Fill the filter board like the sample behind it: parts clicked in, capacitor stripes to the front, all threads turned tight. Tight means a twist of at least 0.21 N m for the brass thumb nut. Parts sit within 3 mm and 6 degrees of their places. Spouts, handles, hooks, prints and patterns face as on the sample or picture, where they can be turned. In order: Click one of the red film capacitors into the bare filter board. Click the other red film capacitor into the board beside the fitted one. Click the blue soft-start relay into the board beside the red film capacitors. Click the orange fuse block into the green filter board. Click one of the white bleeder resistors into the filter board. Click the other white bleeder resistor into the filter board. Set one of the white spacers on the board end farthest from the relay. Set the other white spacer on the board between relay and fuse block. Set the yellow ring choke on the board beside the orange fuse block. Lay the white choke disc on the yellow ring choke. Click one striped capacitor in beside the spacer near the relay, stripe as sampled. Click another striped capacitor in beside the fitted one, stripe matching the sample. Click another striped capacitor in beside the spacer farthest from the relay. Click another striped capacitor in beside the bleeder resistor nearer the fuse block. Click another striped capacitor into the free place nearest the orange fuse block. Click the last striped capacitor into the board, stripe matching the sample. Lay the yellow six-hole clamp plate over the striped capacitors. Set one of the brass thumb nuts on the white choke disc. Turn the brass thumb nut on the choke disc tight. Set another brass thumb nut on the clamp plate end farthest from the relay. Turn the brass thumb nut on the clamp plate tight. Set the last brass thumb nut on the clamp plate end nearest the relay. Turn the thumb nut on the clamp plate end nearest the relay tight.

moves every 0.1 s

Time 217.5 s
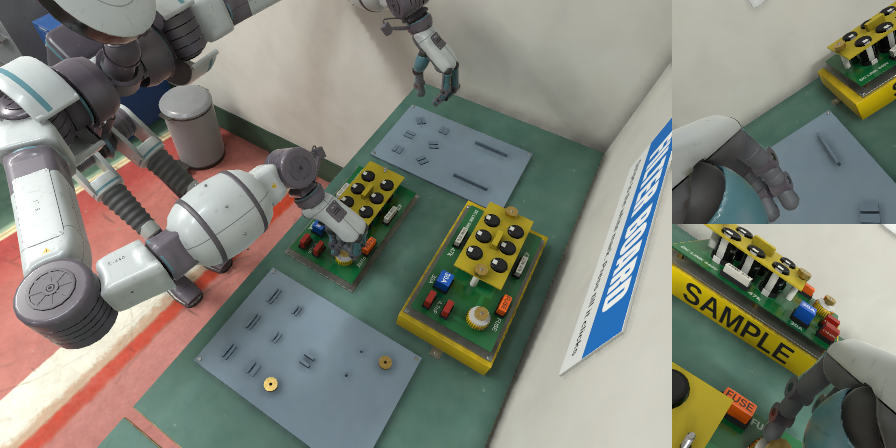C554 R509710383503600498584496445003t509542654i536573655m509556587e397659322 L567683492500600499415501553029t522467653i534418655m509417654e483650601

Rt514511496i493490495
Rt514512496i493489495
Rt514513496i494488496
Ri495487495
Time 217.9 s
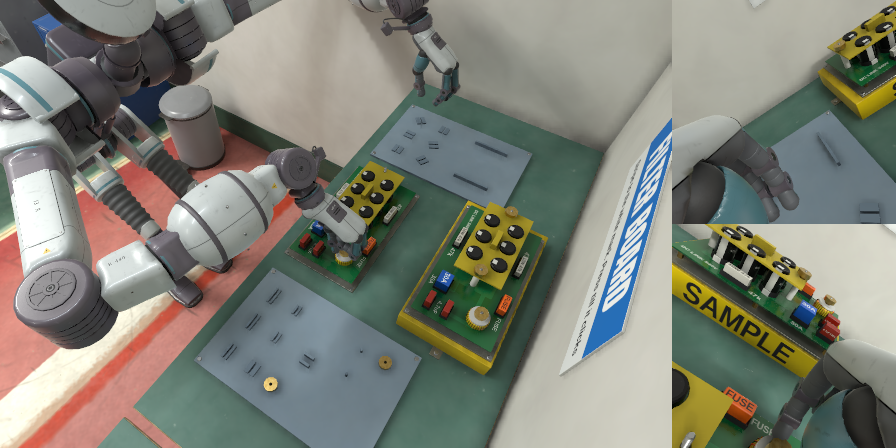C554 R509710383503600498584496445008t516538654i528576655m509556587e397659322 L567683492500600499415501553029t522467653i534418655m509417654e483650601

Rt511516495
Rt503500499i497502500
Rt501497499i499504500
Rt500496499i500505500
